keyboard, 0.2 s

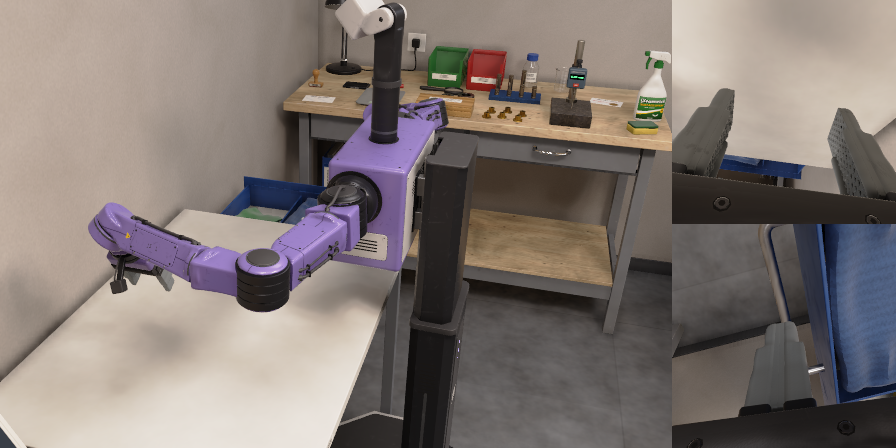R 117 1000 2318, -16 99 -6, -30 -10 -95, 0. L -381 822 1316, 14 86 48, -96 0 29, 71. Base. Camera 1159, 1 46 89, 100 -2 0

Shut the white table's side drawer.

R> d13 f21 w5
